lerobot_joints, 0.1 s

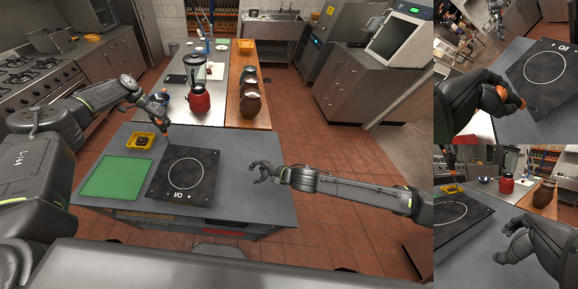R joints 63 63 -102 123 23 -27 92, 417 -117 172, -10 51 -85, 98 21 1, 44, tips 13 11 105, 20 68 105, 6 68 105, -8 34 55, -18 33 50. L joints 84 43 -98 48 133 -80 -97, 583 307 253, 0 0 -100, 8 100 0, 25, tips 13 -19 104, 20 -57 106, 5 -58 105, -9 -36 47, -18 -35 43. Torso joints 920. Base. Head 6 52. Camera 130 7 723, 62 6 -78, 10 -99 0
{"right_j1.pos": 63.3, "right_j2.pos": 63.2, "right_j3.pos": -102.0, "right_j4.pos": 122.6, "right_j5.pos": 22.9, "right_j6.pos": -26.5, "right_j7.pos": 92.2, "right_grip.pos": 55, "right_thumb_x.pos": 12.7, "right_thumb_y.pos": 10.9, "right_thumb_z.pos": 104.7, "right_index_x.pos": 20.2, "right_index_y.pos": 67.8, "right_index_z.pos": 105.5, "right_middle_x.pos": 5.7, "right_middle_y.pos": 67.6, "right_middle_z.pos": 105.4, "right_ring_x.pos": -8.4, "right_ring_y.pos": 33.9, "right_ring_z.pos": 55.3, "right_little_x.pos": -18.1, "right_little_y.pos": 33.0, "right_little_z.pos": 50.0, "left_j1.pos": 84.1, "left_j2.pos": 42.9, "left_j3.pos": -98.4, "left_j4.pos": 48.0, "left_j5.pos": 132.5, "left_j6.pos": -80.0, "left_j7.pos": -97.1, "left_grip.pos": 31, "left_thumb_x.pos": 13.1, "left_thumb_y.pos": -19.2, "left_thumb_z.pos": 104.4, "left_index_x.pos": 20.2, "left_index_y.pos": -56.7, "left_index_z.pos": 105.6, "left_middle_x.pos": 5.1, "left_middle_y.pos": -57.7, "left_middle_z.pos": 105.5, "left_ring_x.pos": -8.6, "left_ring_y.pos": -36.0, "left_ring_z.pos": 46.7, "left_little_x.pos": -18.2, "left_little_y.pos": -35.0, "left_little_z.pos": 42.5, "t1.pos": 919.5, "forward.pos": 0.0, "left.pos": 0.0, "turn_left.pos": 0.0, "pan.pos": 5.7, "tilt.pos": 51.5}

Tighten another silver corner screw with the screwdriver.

{"right_j1.pos": 63.2, "right_j2.pos": 63.3, "right_j3.pos": -102.0, "right_j4.pos": 122.8, "right_j5.pos": 22.7, "right_j6.pos": -26.6, "right_j7.pos": 92.3, "right_grip.pos": 55, "right_thumb_x.pos": 12.9, "right_thumb_y.pos": 11.0, "right_thumb_z.pos": 104.8, "right_index_x.pos": 20.2, "right_index_y.pos": 67.8, "right_index_z.pos": 105.5, "right_middle_x.pos": 5.7, "right_middle_y.pos": 67.6, "right_middle_z.pos": 105.4, "right_ring_x.pos": -8.5, "right_ring_y.pos": 33.9, "right_ring_z.pos": 54.5, "right_little_x.pos": -17.9, "right_little_y.pos": 33.0, "right_little_z.pos": 50.1, "left_j1.pos": 84.9, "left_j2.pos": 47.6, "left_j3.pos": -98.2, "left_j4.pos": 55.8, "left_j5.pos": 132.0, "left_j6.pos": -72.6, "left_j7.pos": -87.0, "left_grip.pos": 13, "left_thumb_x.pos": 13.5, "left_thumb_y.pos": -38.5, "left_thumb_z.pos": 98.2, "left_index_x.pos": 18.4, "left_index_y.pos": -47.0, "left_index_z.pos": 102.5, "left_middle_x.pos": 5.0, "left_middle_y.pos": -47.8, "left_middle_z.pos": 101.9, "left_ring_x.pos": -8.7, "left_ring_y.pos": -36.1, "left_ring_z.pos": 46.5, "left_little_x.pos": -17.9, "left_little_y.pos": -34.9, "left_little_z.pos": 42.5, "t1.pos": 919.6, "forward.pos": 0.0, "left.pos": 0.2, "turn_left.pos": 0.0, "pan.pos": 5.7, "tilt.pos": 51.5}
